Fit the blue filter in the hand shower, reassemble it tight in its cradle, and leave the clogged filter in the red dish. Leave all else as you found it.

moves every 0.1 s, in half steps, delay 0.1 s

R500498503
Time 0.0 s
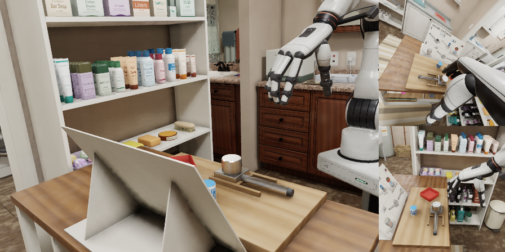C516 R577545460500600501409501460137t521485675i530648677m506649678r482650673l460647646e676495552

hold
Ri501500500m501500500r500485502l500497502
R500500500i503500500m502500500r501441491l502469509
Rm503500500r502416458l509424494
Ri503501500r503428424l511413455
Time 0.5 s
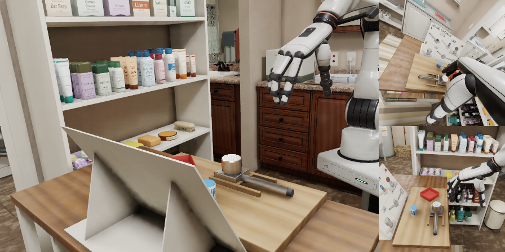C516 R577545460500600501409501460137t521485675i532648677m507649678r483610671l461628653e676495552

Rr501466433l506444432
Rr501493464l502483451
Rr501500491l501500480
Rr501500497l501502494
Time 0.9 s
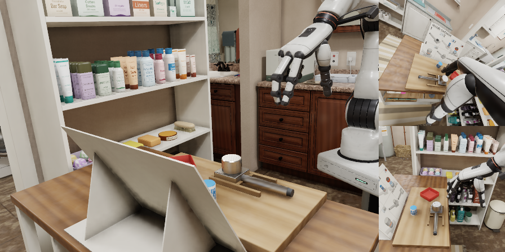C516 R577545460500600501409501460137t521484675i534648677m509649678r485556596l469554591e676495551

R500494503r501501498
R500480503l500501496e500482500
R501462502l500500498e500464500
R501452502e500456500
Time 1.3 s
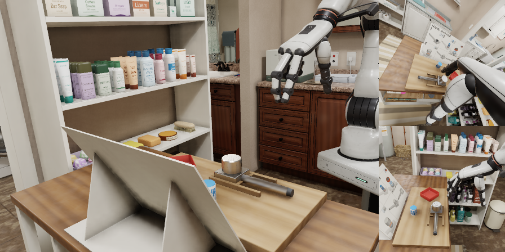C516 R577542460500600501409501460137t521484675i534648677m509649678r486557594l470555585e676494551

R500452503e499458498
R498452501e499458498
R498462501e500458500
R501480502e501468502
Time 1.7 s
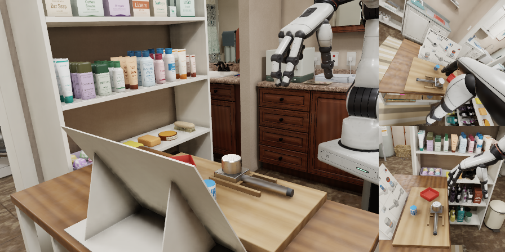C516 R577530460500600501409501460137t521484675i534648677m509649678r486557593l469555585e675482551

hold
hold
hold
hold
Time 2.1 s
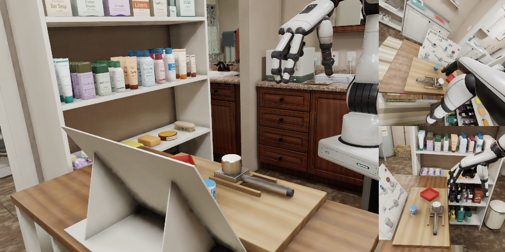C516 R577530460500600501409501460137t521484675i534648677m509649678r486557593l469555585e676480552

hold
B505500500
B516502500
B531504500
B544505500
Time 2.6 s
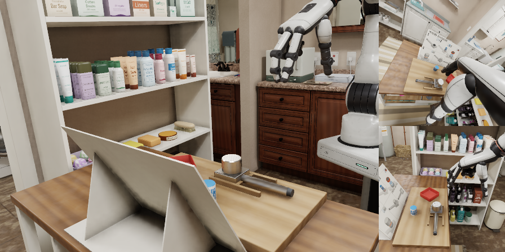C516 R575529459500600500409500460137t521484675i534648677m509649678r486557593l469555585e673480550

B552505500
B555506500
R498500501 B552506500
B549506498
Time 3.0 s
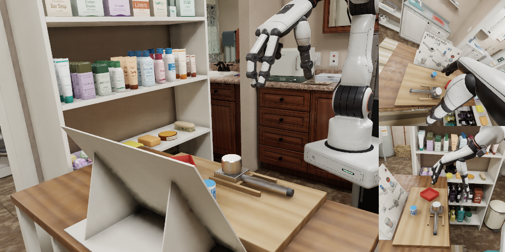C516 R557529450500600501409501459137t521484675i534648677m509649678r486557593l470555585e655480539

B537505499
B520503500
hold
hold
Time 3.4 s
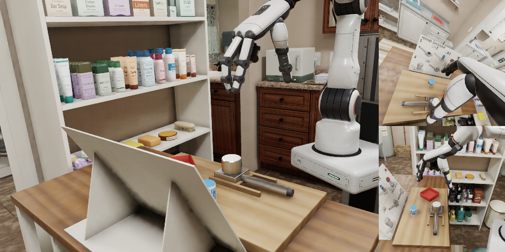C516 R541530440501600501408501460137t521484675i534648677m509649678r486557593l470555585e638480529

hold
hold
hold
hold
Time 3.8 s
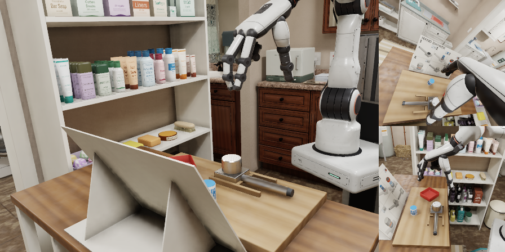C516 R542529440500600501409501460137t521484675i534648677m509649678r486557593l470555585e639480529

hold
R490526504500516500500t500505501i500495501m500495500
R479550513498532501500t500510502i500489501m500489500
R472570519500536500500t500512501i500489500m500488500
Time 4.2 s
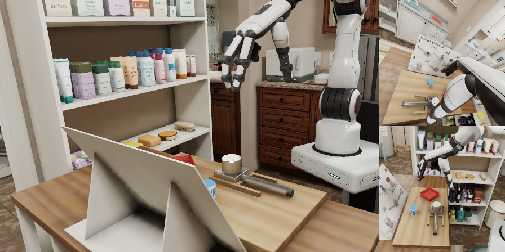C516 R541531441500600500407500464137t521485676i534646678m509648678r486557593l470555585e639480529

R467580526500536500500t500513500m500488500
R464586526500536500500t500510500i500494499m500488500
R464588526501536502500t500511500i500489500m500488500
R466582525501536502500t500512500i500488500m500488500
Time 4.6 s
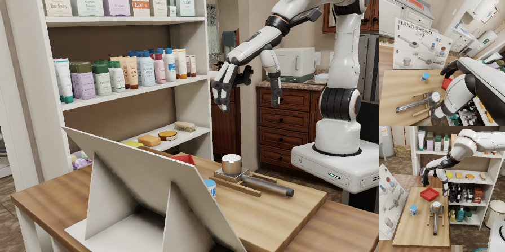C516 R535547447501600499400501491111t522501677i534634678m509632678r486557593l470555585e637480527

R470574523501538502500t500511500i500489500m500489500
R476560518503538500500t500503500i500496500m500495500
R481544511503540500500t500503500i500495500m500496500
R488524505503556500500t500498500i500500499m501500500
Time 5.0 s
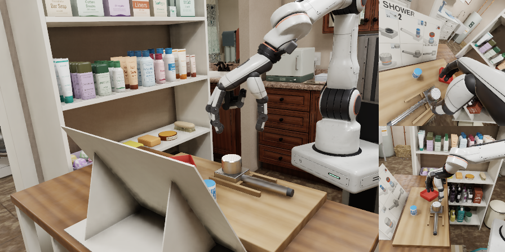C516 R529563453501600499402501520085t522513677i534620678m509619678r486557593l470555585e631479521

R496510498501574502500t500505500i500497500m500496500r500500499l501500499
R499504496502582499500t500501500m500499500r499500500l501500500
R499504496503584497500t500504500i500497501m500498500
R498506494503582497500t500512499i500493500m500495499r500500497l500501497
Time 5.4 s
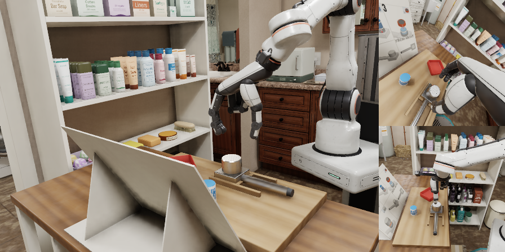C516 R528565454499600499425500566081t522515677i534618678m509616678r486557593l470555584e621480509

R498506494503582497500t500501500i500499500m500501500r500500501l500500501
R497504497500582497500i500502500l500500501
R497504497500576497500i500504500
R499504496502548496500
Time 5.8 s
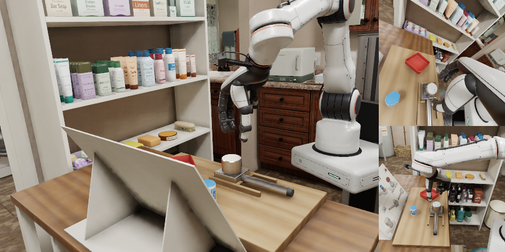C516 R527565454499600499479501598076t522519677i534615678m509616678r486557593l470555585e608486495

Rt500499500
R500504497502502499500
hold
hold
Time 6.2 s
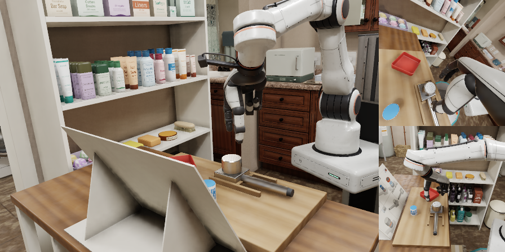C516 R528566454500600500500500600080t522516677i534617678m509617678r486557594l469555585e603489491

hold
hold
R498502494
R496504493
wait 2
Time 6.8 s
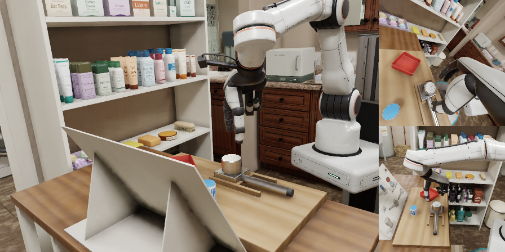C516 R527566453500600500500500600080t522516677i534617678m509617678r486557594l469555585e603489490

hold
R492520507500514500500
R488544516500528500500t500506500i500497500m500497500r500500499l501500499
R483564523500534500500t500502500i500498500m500498500r501500500l501500500
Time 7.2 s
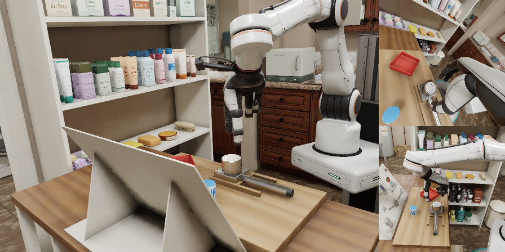C516 R527569455500600500507500600080t522516677i534617678m509617678r486557594l469555585e602490490

R484570522499534498500t500505500i500498500m500497500r500500499l501500499
R489570515499534498500t500513499i499493500m500493499r500501496l500501497
R492566507500534500500t500502500i500498500m500498500r499500500l500500499
R497552500500532500500t500497500l500500501
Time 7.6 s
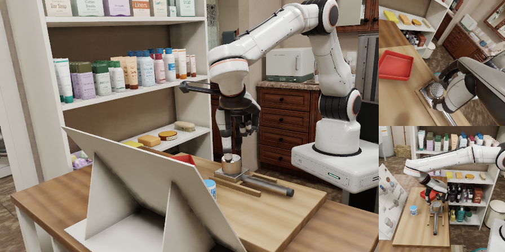C516 R524584459500600500534500594065t522526677i533612678m509611678r486558591l470556583e594494488

R497538497500530500500
R497522497500518500500r500500501
R497508497500506500500m500501500
hold
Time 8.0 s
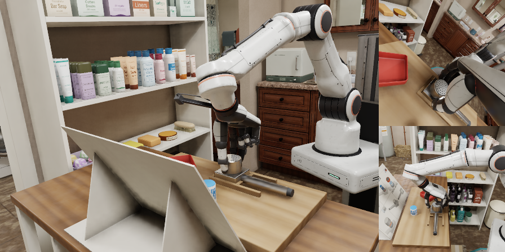C516 R524590459500600500550500587072t522520677i534613678m509613678r486557593l470556585e589498486

Rt500503500i500497500m500497500
Rt500505500i500495500m500495500
Rt500505500i500495500m500495500
Rt500505500i500495500m500495500
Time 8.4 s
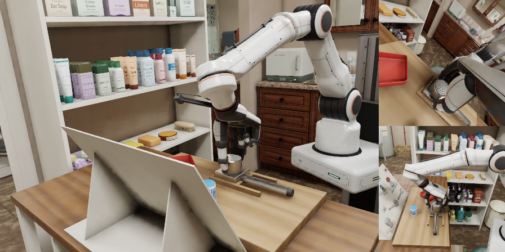C516 R524590459500600500550500587064t522524677i534609678m509609678r486557594l470556585e589498486

Rt500504500i500495500m500495500
Rt500504500i500495500m500495500
Rt500504500i500500499m500501500
Rt499504500i500501500
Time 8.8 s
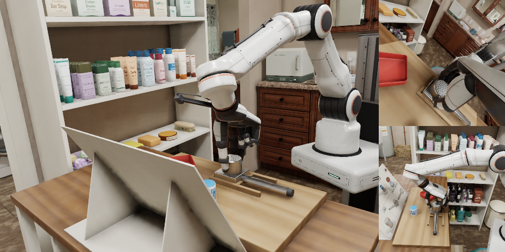C516 R524590460500600500550500587056t522528677i534605678m509605678r486557594l470556585e589498486

Rt499504500m500502500
Rt500505500
Rt500504499i500498499m500497499
Rt501514497i499493499m500492498r500500497l501500497
Rt502524494i499488498m500488497r500500496
Rt502527493i499487498m500487497r500500496l501501496
